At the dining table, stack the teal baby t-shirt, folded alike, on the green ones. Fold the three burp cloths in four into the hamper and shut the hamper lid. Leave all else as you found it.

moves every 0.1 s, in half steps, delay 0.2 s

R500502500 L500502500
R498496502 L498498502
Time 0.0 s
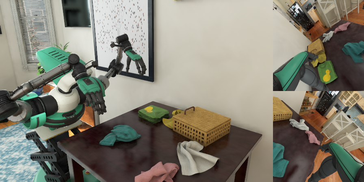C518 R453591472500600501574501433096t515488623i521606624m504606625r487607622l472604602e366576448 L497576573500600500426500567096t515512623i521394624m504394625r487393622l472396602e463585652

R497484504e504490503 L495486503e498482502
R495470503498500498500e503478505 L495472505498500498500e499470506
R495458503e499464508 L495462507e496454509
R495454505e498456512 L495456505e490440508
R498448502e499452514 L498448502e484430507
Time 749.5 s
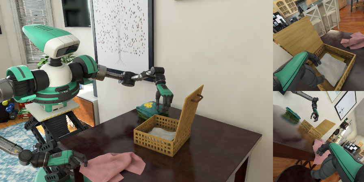C518 R432654451555582513580443519053t515511624i523579625m506579625r490540566l478539559e319583451 L532615519483597484452505587036t515479624i524428625m507428625r490460566l478461560e487600615

R498506502501508482500t500502500i500498500m500499500r500499500
R498506502503508482500t500504500r500499500
R500508502503508482500i500501500r500500501
R500508502501510482500
R500506502501510482500
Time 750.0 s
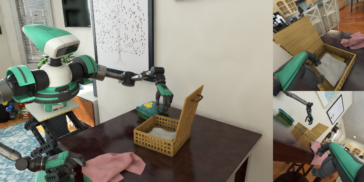C518 R432655451569572510571430512047t515515625i524577625m506577625r490540566l478539559e316589453 L532615519483597484452505587036t515479624i524428625m507428625r490460566l478461560e487600615

R499506504501508482500
R500506502503508482500
R500508502503508482500
R502506502501508482500
R508504503501510484500
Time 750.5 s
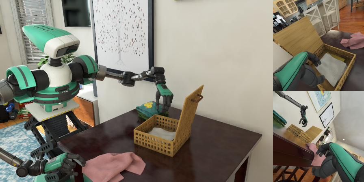C518 R432655451581559505559419504046t515516625i524577625m506577625r490540567l478539559e316594454 L532615519483597484452505587036t515479624i524428625m507428625r490460566l478461560e487600615

R512502502501512484500
R518502503501510486500
R522500500499510486500
R522500500498508487500
R516500501499506492500
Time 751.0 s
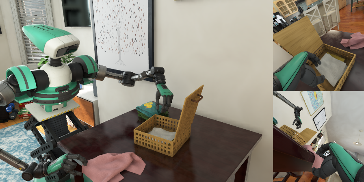C518 R436655451589546497546411499046t515516625i524577625m506577625r490540567l478539559e319600455 L532615519483597484452505587036t515479624i524428625m507428625r490460566l478461560e487600615

R510500500501504496500
R504502501500502498500
hold
hold
R494502497t500496500i500504500m500504500
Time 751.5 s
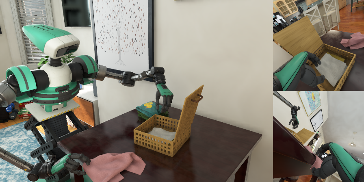C518 R439654451591541493541409497046t515516625i524577625m506577625r490540567l478539559e323604455 L532615519483597484452505587036t515479624i524428625m507428625r490460566l478461560e487600615

R491502494500500498500t500491500i500509500m500510500
R485504493499498496500t500490500i500510500m500510500
R483504493499498494500
R487504496501498492500
R491504496499496492500
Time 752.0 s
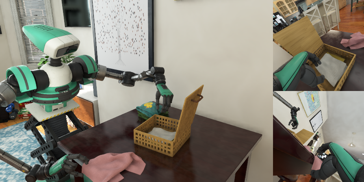C518 R437654450592539494539408498062t515508625i524585625m507586625r490540567l478539559e322603455 L532615519483597484452505587036t515479624i524428625m507428625r490460566l478461560e487600615

R492506499500496490500
R494508499500498488500
R496510501500496488500
R496510501500496490500
R498512500500496490500
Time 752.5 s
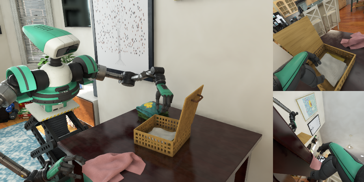C518 R434655449595531496531405498068t515505625i524588625m507588625r490540567l478539559e324606456 L532615519483597484452505587036t515479624i524428625m507428625r490460566l478461560e487600615

R498512500500498490500
R498512500499498492500
R500508500499498496500
hold
hold
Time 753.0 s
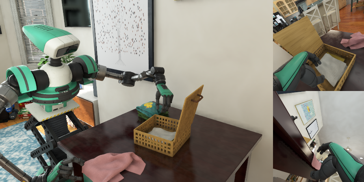C518 R433657450598522499522402500068t515505625i524588625m507588625r490540567l478539559e328610457 L532615519483597484452505587036t515479624i524428625m507428625r490460566l478461560e487600615

R500502500
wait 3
R502502500500498498500
R506502501501496496500
R508504501501496496500
R510504502499494496500
R511502504499494494500
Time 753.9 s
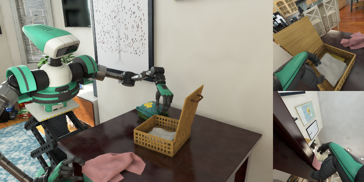C518 R434658450598520501520402500068t515505625i524588625m507588625r490540567l478539559e329611457 L532615519483597484452505587036t515479624i524428625m507428625r490460566l478461560e487600615

R510502502501494494500
R510502500501492494500e521500498
R512500500501492494500
R512500502501492494500
R510502502499490494500
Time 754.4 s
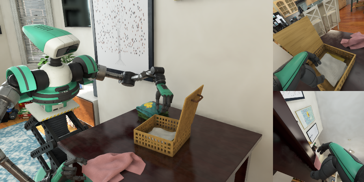C518 R437657450599515507515401501068t515505625i524588625m507588625r490540567l478539559e334613457 L532615519483597484452505587036t515479624i524428625m507428625r490460566l478461560e487600615

R508498503499492494500
R508496503
R506494503
R504492501
R502490500
